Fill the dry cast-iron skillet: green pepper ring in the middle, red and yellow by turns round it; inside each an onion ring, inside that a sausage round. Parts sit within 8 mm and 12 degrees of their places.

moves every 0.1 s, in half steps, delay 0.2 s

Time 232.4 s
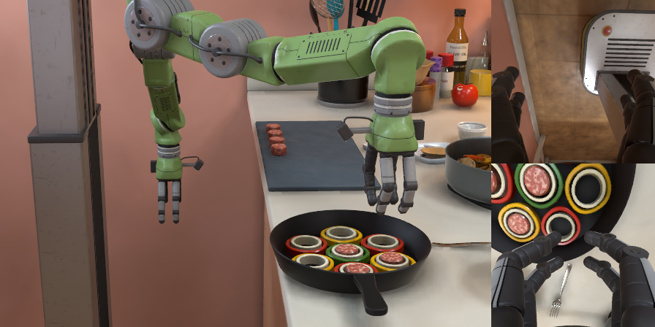C518 R558618555500600499484501599027t519479646i518521646m482521646r482479646e495563597 L451697747500600500503500400126t518574647i518426647m482426647r482574647e449574699

R488500616e467518554
R486500616e464516551
R482500617e462510549 Le498502498
R478498616e459506544
R474500613
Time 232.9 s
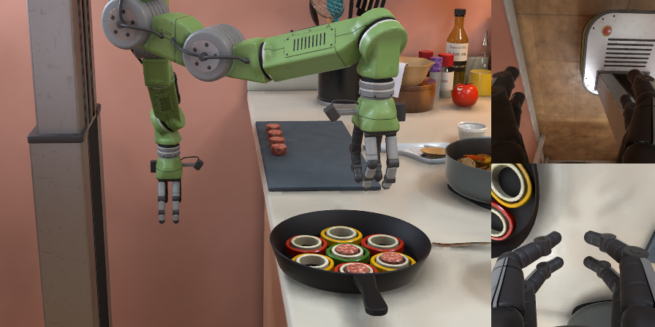C518 R556618584500600499484501599027t519479646i518521646m482521646r482479646e486567612 L451697746500600500503500400126t518574647i518426647m482426647r482574647e449574699

R470500612
R467502611
R463500610
R459500610
R457500609
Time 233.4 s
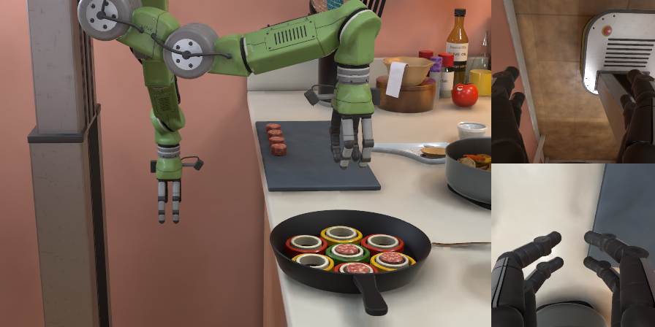C518 R550618610500600499484501599027t519479646i518521646m482521646r482479646e475568623 L451697747500600500503500400126t518574647i518426647m482426647r482574647e449575698

R453502606504500501500
R450502603
R446502603e463500508
R444500602e470510506 Le500498498
R442500602e473508502
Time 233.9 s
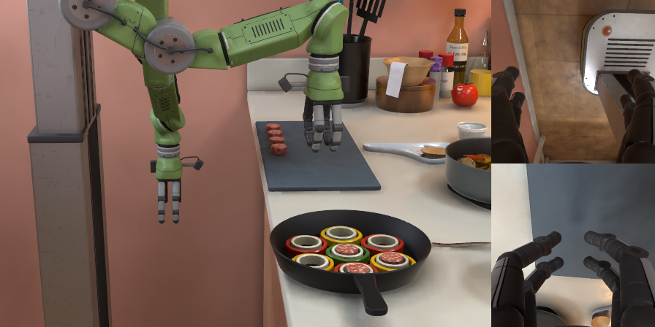C518 R538618640501600500484501599027t519479646i518521646m482521646r482479646e464567628 L451697747500600500503500400126t518574647i518426647m482426647r482574647e449575698

R439502597e477500501
R440506591e480496498
R443514581e486498499 Le498504498
R456522560e490504498
R471528537e494512499 Le501500496
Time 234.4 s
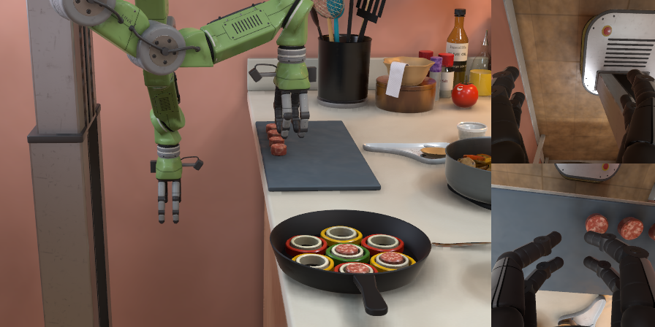C518 R524619665501600500484501599027t519479646i518521646m482521646r482479646e457568628 L451697747500600500503500400126t518574647i518426647m482426647r482574647e449574699

R488524518
R497516505
hold
R498502500
hold
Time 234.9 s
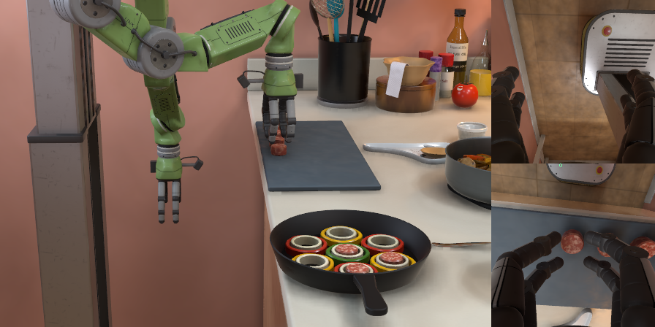C518 R519624671500600500484500599027t519479646i518521646m482521646r482479646e456570628 L451697746500600500503500400126t518574647i518426647m482426647r482574647e449575698

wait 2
R500500500
R500502500
R500510500
R500516500
R502518500
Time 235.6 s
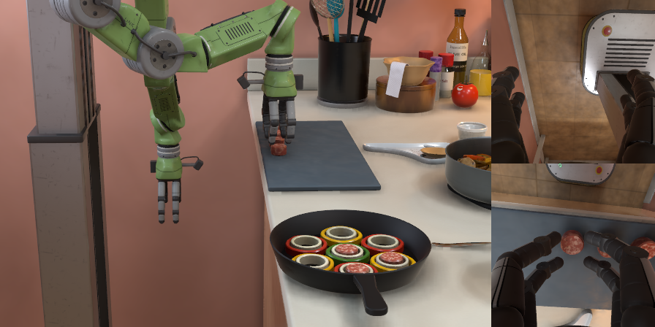C518 R519624671500600500484500599027t519479646i518521646m482521646r482479646e456570628 L451697747500600500503500400126t518574647i518426647m482426647r482574647e449575698

R500518500
R498516500
R498510502
R500506500
hold
